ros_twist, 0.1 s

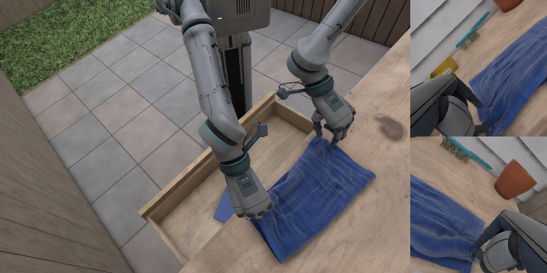R 758 -73 213, 1 -1 -100, 95 30 0, 0, tips 16 45 121, 16 61 122, 7 33 71, -8 29 64, -17 32 56. L 603 151 204, 4 3 -100, -88 -48 -5, 11, tips 15 -28 122, 15 -72 123, 6 -36 87, -9 -32 78, -19 -32 70. Camera 938 -114 799, -57 -8 -82, 12 98 -17

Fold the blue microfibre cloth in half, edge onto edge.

right_twist: {linear: {x: 0.000, y: 0.000, z: 0.000}, angular: {x: 0.00, y: 0.00, z: 0.00}}
right_gripper: {position: 0.000}
right_thumb: {thumb_x: 0.000, thumb_y: 0.000, thumb_z: 0.000}
right_index: {index_x: 0.000, index_y: 0.000, index_z: 0.000}
right_middle: {middle_x: 0.000, middle_y: 0.000, middle_z: 0.000}
right_ring: {ring_x: 0.000, ring_y: 0.000, ring_z: 0.000}
right_little: {little_x: 0.000, little_y: 0.000, little_z: 0.000}
left_twist: {linear: {x: -0.001, y: 0.001, z: -0.011}, angular: {x: 0.00, y: 0.00, z: 0.00}}
left_gripper: {position: 0.011}
left_thumb: {thumb_x: 0.007, thumb_y: -0.020, thumb_z: -0.010}
left_index: {index_x: 0.005, index_y: 0.017, index_z: -0.005}
left_middle: {middle_x: 0.000, middle_y: 0.000, middle_z: 0.000}
left_ring: {ring_x: 0.000, ring_y: 0.000, ring_z: 0.000}
left_little: {little_x: 0.000, little_y: 0.000, little_z: 0.000}
